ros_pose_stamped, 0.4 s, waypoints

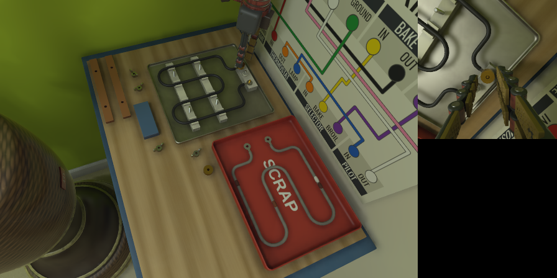R 770 185 81, 0 0 -100, 69 72 0, 30. Camera 473 -305 651, 19 41 -89, 95 -30 7
pose: {position: {x: 0.7697, y: 0.1848, z: 0.0807}, orientation: {x: 0.373, y: 0.928, z: 0.001, w: 0.002}}
gripper: {position: 0.0304}

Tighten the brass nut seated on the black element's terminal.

pose: {position: {x: 0.7706, y: 0.1848, z: 0.0806}, orientation: {x: -0.072, y: 0.997, z: -0.003, w: 0.003}}
